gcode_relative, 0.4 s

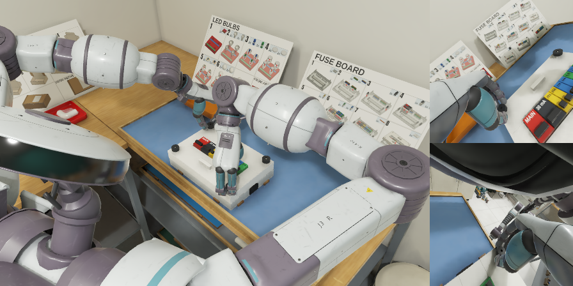R 557 -89 96, 0 2 -100, -98 -18 0, 18, tips 21 39 153, 34 77 155, 9 77 154. L 779 92 98, 1 1 -100, -82 57 0, 17, tips 21 -39 152, 34 -76 154, 9 -76 154. Camera -44 -398 824, 66 38 -65, 46 -89 -6

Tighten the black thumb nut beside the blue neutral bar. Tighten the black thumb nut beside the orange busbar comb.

T1 G91 G1 X-0.3 Y0.5 Z-0.5 A-0.1 B-0.3 C-0.2 S0.3
T1 M100 (thumb) -0.1 4.2 -1.7
T1 M100 (index) -0.6 -2.8 -1.2
T1 M100 (middle) 0.0 -3.9 -1.1
T2 G91 G1 X-0.2 Y0.4 Z-0.7 A0.1 B0.2 C-0.1 S0.7
T2 M100 (thumb) -0.1 1.0 1.1
T2 M100 (index) -0.4 0.5 0.6
T2 M100 (middle) 0.0 0.3 1.1
